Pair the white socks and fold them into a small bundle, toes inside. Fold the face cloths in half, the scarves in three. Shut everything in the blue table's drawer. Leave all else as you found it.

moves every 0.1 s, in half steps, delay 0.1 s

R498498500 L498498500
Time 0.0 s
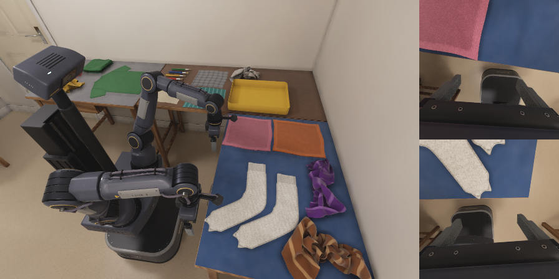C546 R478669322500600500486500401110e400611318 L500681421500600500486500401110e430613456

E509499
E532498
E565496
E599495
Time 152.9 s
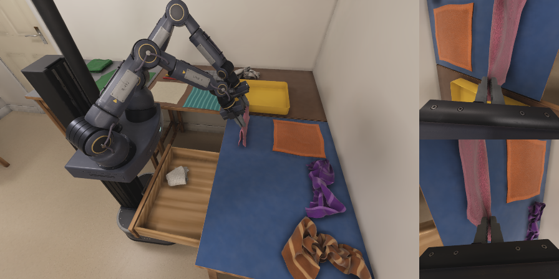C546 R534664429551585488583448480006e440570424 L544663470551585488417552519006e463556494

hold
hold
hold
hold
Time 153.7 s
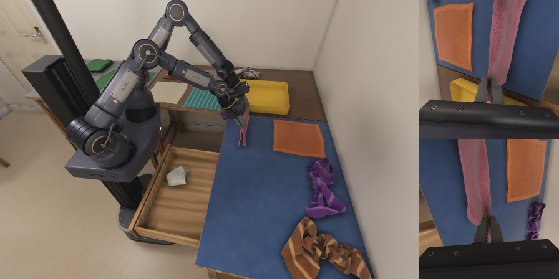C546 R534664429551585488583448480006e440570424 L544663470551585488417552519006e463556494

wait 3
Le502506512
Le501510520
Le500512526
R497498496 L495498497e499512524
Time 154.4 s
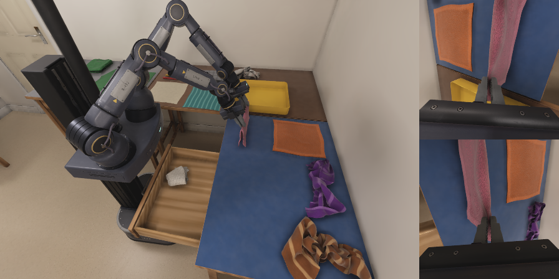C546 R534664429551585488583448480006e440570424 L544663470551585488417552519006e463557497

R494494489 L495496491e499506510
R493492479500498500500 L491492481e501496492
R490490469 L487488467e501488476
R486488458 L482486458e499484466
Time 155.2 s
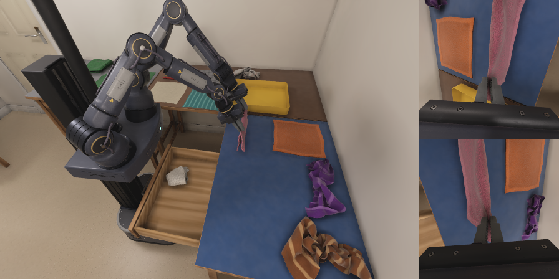C546 R530660416551585489583448481006e439560416 L539660456551585489417552519006e461551485

R475492435 L471494435500498500500
R475496437 L471496435
R472500433 L471498433
R473500435 L471500435
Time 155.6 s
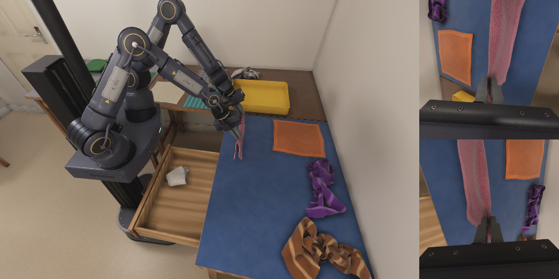C546 R525659402551585489584448482006e438554407 L533659443551585490417552518006e460548473

R471500433 L471502433
R471500435 L471502435
R469502436 L469502436
R469502438 L467502438
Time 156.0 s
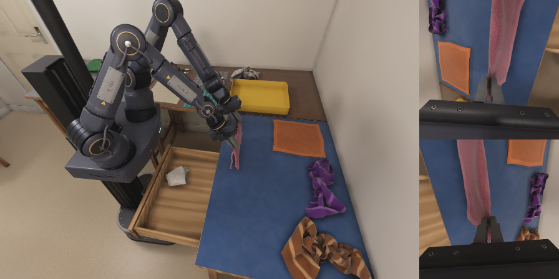C546 R519659389551585489584448482006e439549398 L528659429551585490417552518006e458547461

R467504438 L465504438
R463504440 L463506440
R456506444 L458508443
R453508450 L453508452
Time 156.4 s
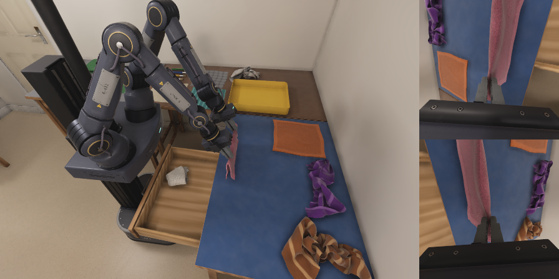C546 R512661376551585489584448482006e438545389 L521661416551585490416552518006e454547450

R446514463 L446514463e480498456
R440520472 L440520474e478500455
R439528484 L439528484e477504453
R444536490 L444536490e489510461
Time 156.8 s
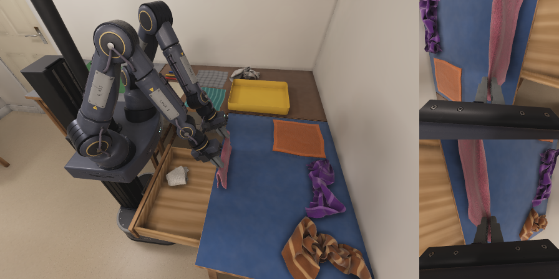C546 R501664369551585489583448482006e438544386 L510664409551585490417552518006e449547440

R451548497e533524502 L451548499
R462556503e545534506 L462556503
R476556503e548542511 L476556503
R482552502500498500500e545544516 L484552502
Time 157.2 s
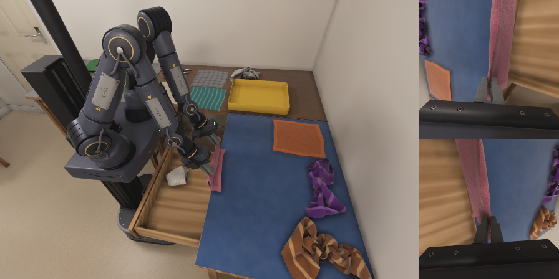C546 R492675368551585489583448482006e446550387 L501675409551586490416552518006e455552437

R488544502 L488542502
R492534501 L492534501
R496526503 L496526501
R498518502 L496520501
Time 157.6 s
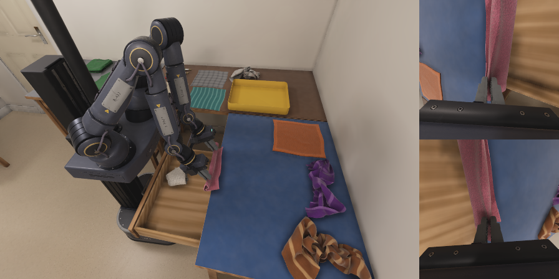C546 R490683368551585489584448483006e452558390 L499684409551586490416552518006e462559436

R498508500 L498508500
hold
hold
hold
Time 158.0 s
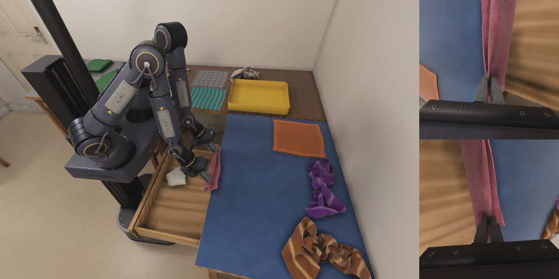C546 R490685368551585489584448483006e453559390 L499685409551586490416552518006e463560436

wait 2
R500500502 L500500502
L501500504
hold
R498498502
hold
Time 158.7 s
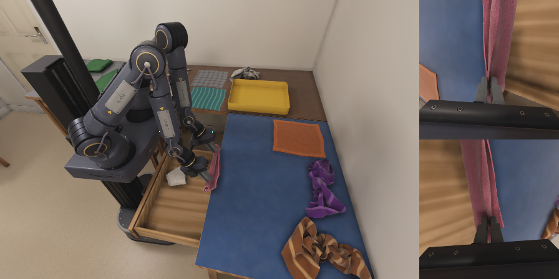C546 R490685369551585489584448483006e453559390 L499686409551586490416552518006e463560437

R498498500
hold
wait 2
R494502501 L494502501
R490508503 L490506501
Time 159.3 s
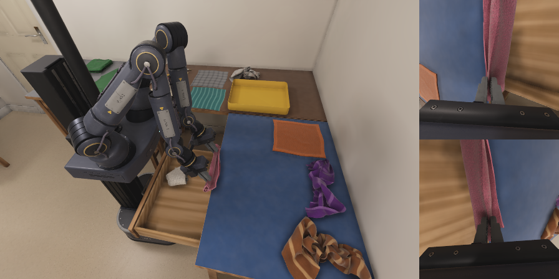C546 R490686369551585489584448483006e453559390 L499686409551586490416552518006e463560437

R486514504 L486512504500500498500
R482516504500502498500 L484518504
R478522505 L480522505
R475526508 L477526505498500500500
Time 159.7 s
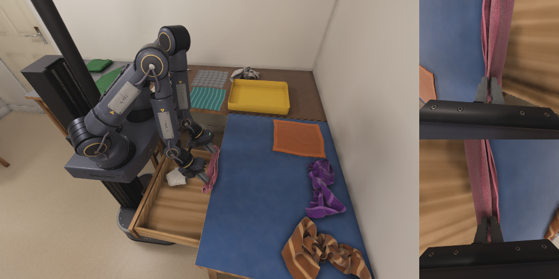C546 R487689369552585489583447482006e456563393 L496689410551585490417552518006e466564436

R473530506 L473528506
R473528506500500502500 L473528506
R473528506 L473526506500500502500e510524486
R471528506501500504500 L471528506501500504500
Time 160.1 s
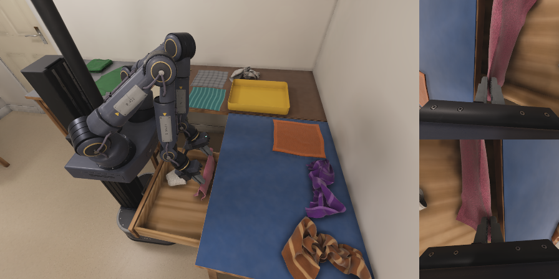C546 R482696371551585489584448482006e460570396 L490696411551585489416552517006e470570435

R471528506501500504500 L473528506501502504500
R473528508503500504500 L473530508501500504500
R473528508503500504500 L473528508501500504500
R471530506501500504500 L471528506501500504500
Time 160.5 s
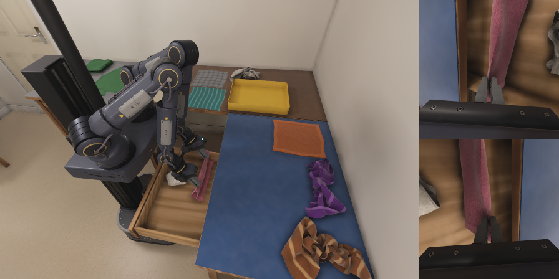C546 R476702372548587490585451481006e463577398 L485702412548587489415549518006e473576433

R471530506501500506500 L471530506503500506500
R471530506501500508500 L471532506503500508500
R475528506501500508500 L472530504501500508500
R473530506501500506500 L473530506501500506500e517534504
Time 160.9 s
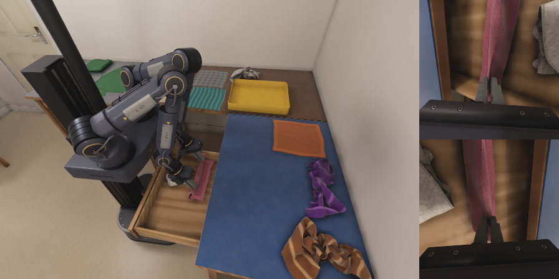C546 R470708373544589490587455481006e465583400 L479708414544589491413545519006e475582431

R473530506503500506500 L473530506501500506500e522538511
R473530506503500508500 L473530506501500508500e520538511
R478526505501500508500 L476526503501500508500
R480524505501500506500 L482522504501500506500
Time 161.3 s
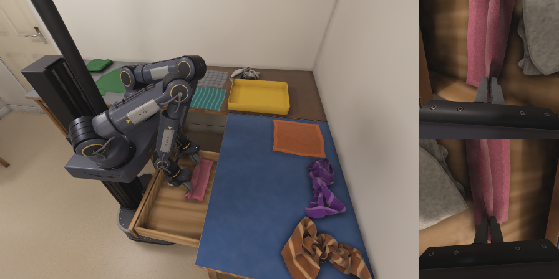C546 R465715374539591492589460480006e467590400 L474715415539592491410540519006e478589433

R484518504501500506500 L484516504501500506500
R488512502 L488510504
R494504501500500502500 L494506501
R496500501
